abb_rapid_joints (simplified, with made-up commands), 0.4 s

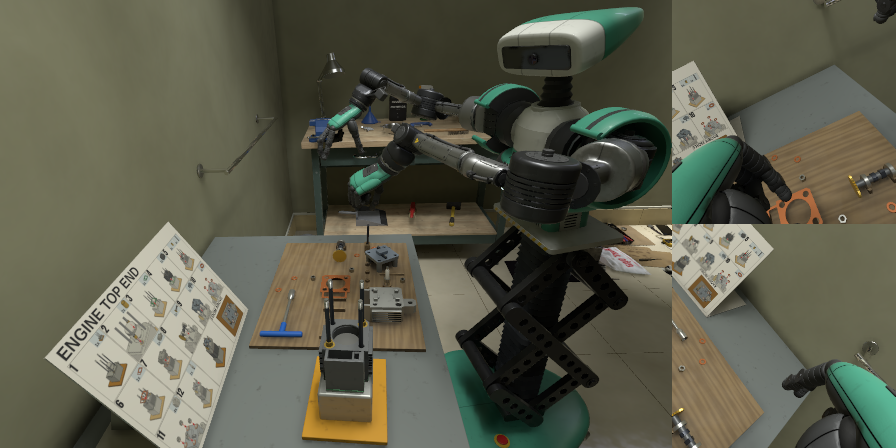R joints 92 68 -66 113 76 -78 35, 507 -245 321, 0 1 -100, 98 17 1, 96, tips 15 -13 123, 23 104 125, 6 106 125, -10 40 66, -22 39 59. L joints 101 35 -92 112 64 -66 81, 483 -30 240, -5 -25 -97, -99 15 1, 11, tips 15 -28 124, 16 -66 125, 6 -43 74, -10 -40 66, -22 -39 59. Torso joints 277. Base. Camera 656 871 646, -10 -89 -44, -99 13 -4
T_ROB_R: MoveAbsJ [92.2,67.9,-66.5,112.9,76.5,-78.3,34.7], v10, fine, tool0;
T_ROB_R: g_MoveTo 96.0;
T_ROB_R: Set_thumb [15.0,-12.6,122.9];
T_ROB_R: Set_index [23.4,104.4,124.7];
T_ROB_R: Set_middle [5.9,106.2,125.1];
T_ROB_R: Set_ring [-9.6,40.1,66.0];
T_ROB_R: Set_little [-21.6,39.4,59.3];
T_ROB_L: MoveAbsJ [101.5,34.6,-91.7,112.2,63.8,-66.0,80.9], v10, fine, tool0;
T_ROB_L: g_MoveTo 11.2;
T_ROB_L: Set_thumb [15.3,-28.3,124.1];
T_ROB_L: Set_index [15.6,-65.6,125.3];
T_ROB_L: Set_middle [6.2,-43.5,74.1];
T_ROB_L: Set_ring [-9.6,-40.1,66.2];
T_ROB_L: Set_little [-21.6,-39.4,59.2];
Set_torso [277.1];
Set_base [0.0,0.0,0.0];

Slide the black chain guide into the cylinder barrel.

T_ROB_R: MoveAbsJ [92.1,68.0,-66.6,112.9,76.5,-78.2,34.7], v10, fine, tool0;
T_ROB_R: Set_thumb [15.1,-12.2,123.1];
T_ROB_R: Set_index [23.5,105.8,124.6];
T_ROB_R: Set_ring [-9.6,40.2,66.0];
T_ROB_R: Set_little [-20.8,39.2,58.6];
T_ROB_L: MoveAbsJ [101.8,16.5,-93.0,104.8,61.2,-70.9,87.8], v300, fine, tool0;
T_ROB_L: Set_thumb [15.4,-28.9,124.2];
T_ROB_L: Set_index [15.3,-65.5,125.1];
T_ROB_L: Set_middle [5.9,-43.6,73.6];
T_ROB_L: Set_ring [-9.6,-40.1,66.4];
T_ROB_L: Set_little [-21.0,-39.3,58.4];
Set_torso [278.1];
Set_base [0.1,-0.2,0.0];
